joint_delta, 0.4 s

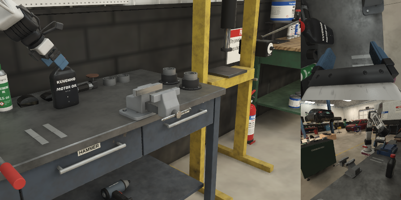R joints -40 12 20 83 -35 40 60, 804 576 245, 60 3 -80, 5 -100 0, 94. Camera 328 -473 460, 64 70 -32, 74 -68 -2

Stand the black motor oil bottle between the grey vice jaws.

R447549514439408502608500
